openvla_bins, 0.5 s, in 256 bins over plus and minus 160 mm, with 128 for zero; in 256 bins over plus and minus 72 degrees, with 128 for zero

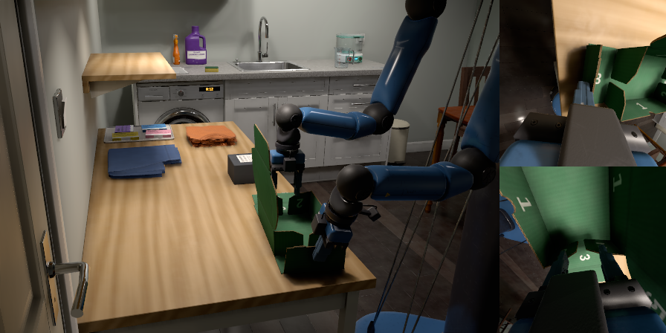R 104 73 1374, -2 94 34, -99 3 -15, 60. L 163 206 1087, -23 77 59, -9 -62 78, 0. Base. Camera 626, 1 -94 -34

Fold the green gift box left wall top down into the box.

128 128 128 128 128 128 163 123 89 151 127 128 128 0 128 128 128
